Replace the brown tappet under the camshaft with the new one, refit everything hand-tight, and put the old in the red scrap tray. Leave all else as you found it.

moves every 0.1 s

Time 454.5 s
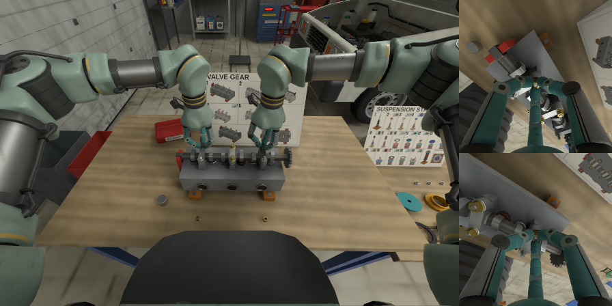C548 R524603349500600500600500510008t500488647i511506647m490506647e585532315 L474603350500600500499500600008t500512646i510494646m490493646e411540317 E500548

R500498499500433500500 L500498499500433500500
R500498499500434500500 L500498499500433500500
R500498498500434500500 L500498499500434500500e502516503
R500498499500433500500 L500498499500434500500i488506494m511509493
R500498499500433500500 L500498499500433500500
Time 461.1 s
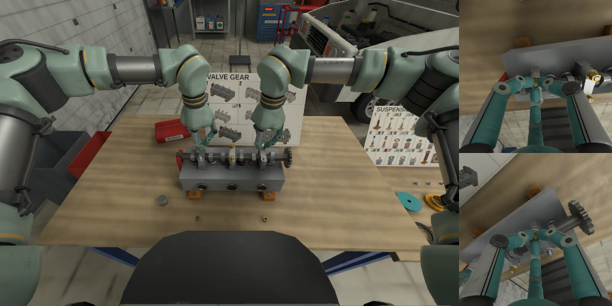C548 R524603349500600500552500415008t500488646i510506646m489506646e586536316 L474603350500600500589500546008t500512646i510494646m490493646e412536316 E500548

R499498498500433500500 L500498499500433500500
R500498498500433500500 L500498499500433500500
R500497498500433500500 L500498499500433500500
R500498498500433500500 L500498499500433500500
R500498499500433500500 L500498499500433500500
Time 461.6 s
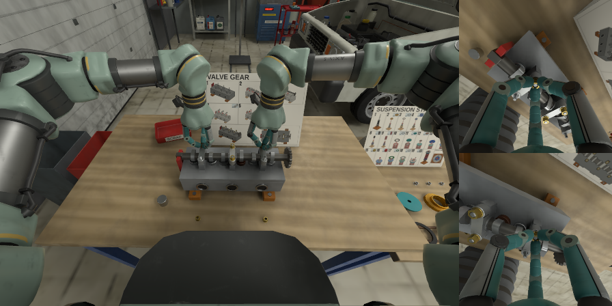C548 R524603349500600500600500499008t500488646i510506646m489506646e585532315 L474603350500600500509500600008t500512646i510494646m490493646e412540317 E500548

R500498498500433500500 L500498499500433500500
R500497499500433500500 L500498499500433500500m511509493
R500498498500433500500 L500498499500433500500
R500498499500433500500 L500498499500433500500
R500498499500433500500 L500498499500433500500
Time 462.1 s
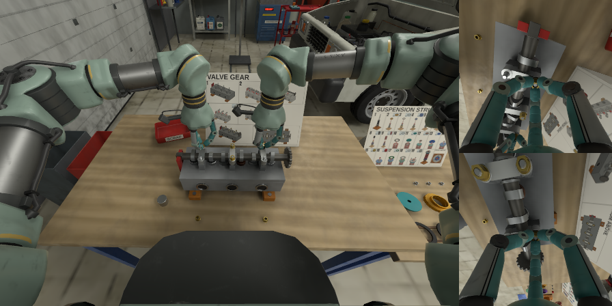C548 R524603349500600500555500584008t500488646i510506646m489506646e584529315 L474603350500600500421500561008t500512646i511494646m490493646e411545318 E500548

R500498499500433500500 L500498499500433500500
R500498499500433500500 L500498499500434500500
R500498499500436500500 L500498499500437500500
R500498499500455499500 L500498499500456500500
R500498499500476499500 L500498499500477500500
